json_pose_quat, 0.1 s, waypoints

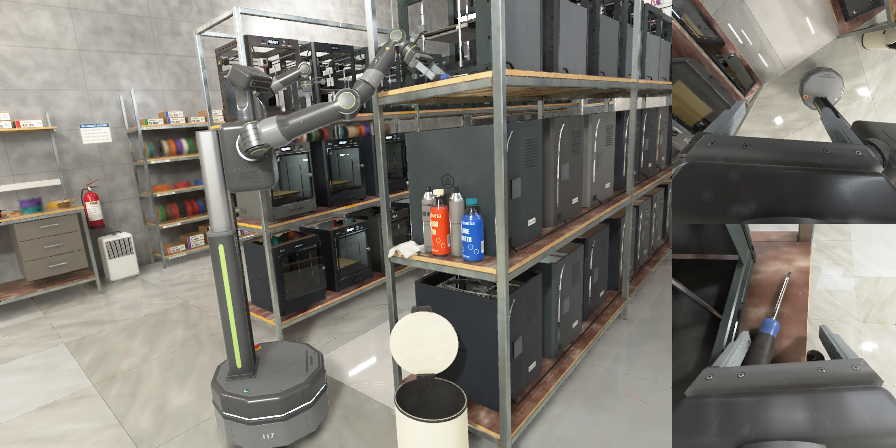R 757 -300 1422, 53 -48 -70, -67 -74 0, 100. L 320 487 1398, 0 0 -100, 0 -100 0, 110. Camera 273 -1780 1250, 6 98 -20, 99 -8 -10
{"right": {"position": [0.757, -0.300, 1.422], "rotation": [0.141, 0.859, -0.330, 0.364], "gripper": 0.100}, "left": {"position": [0.320, 0.487, 1.398], "rotation": [0.000, 1.000, 0.000, 0.000], "gripper": 0.110}}

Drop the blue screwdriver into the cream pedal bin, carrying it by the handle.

{"right": {"position": [0.757, -0.300, 1.423], "rotation": [0.140, 0.859, -0.331, 0.364], "gripper": 0.060}, "left": {"position": [0.320, 0.487, 1.397], "rotation": [0.000, 1.000, 0.000, 0.001]}}
